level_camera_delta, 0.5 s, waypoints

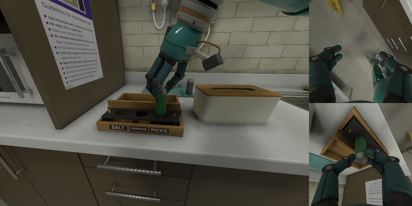R 20 85 273, -30 90 31, -72 -1 -69, 21, tips 0 -19 145, 12 19 146, -12 19 146. L -422 -39 -144, -20 96 18, 72 2 70, 90, tips 0 54 145, 12 -53 146, -12 -53 147. Base. Head -34 24. Camera 1073, 0 41 91, 100 0 0

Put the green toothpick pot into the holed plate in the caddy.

R500528500500500500485t500516494i500489496m500487495 L500500500500500500499t500501500i500500500m500500500
